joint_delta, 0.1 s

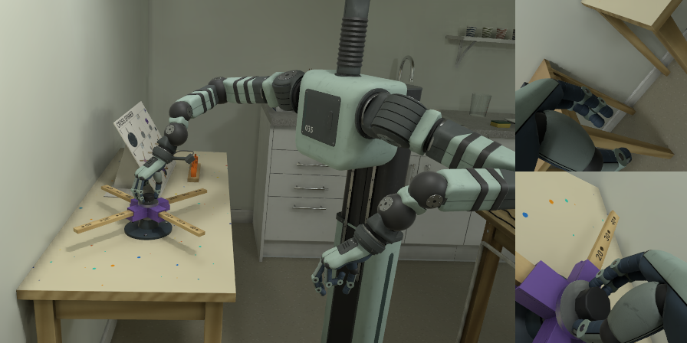R joints 64 74 101 112 43 25 -75, 480 -309 105, 0 0 -100, 98 17 0, 32, tips 11 16 105, 20 62 106, 5 61 105, -9 35 48. L joints 121 117 49 139 54 14 -102, 301 319 117, -1 1 -100, -88 48 1, 34, tips 12 -16 104, 20 -63 106, 5 -63 105, -8 -34 56. Torso joints 794. Base. Camera 878 919 620, -50 -81 -31, -86 51 7

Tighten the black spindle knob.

R493501519414490288238509t501496500i500505500m500506500r500499505 L501498495498497502499501t500500500r500500499 T501 B500500500
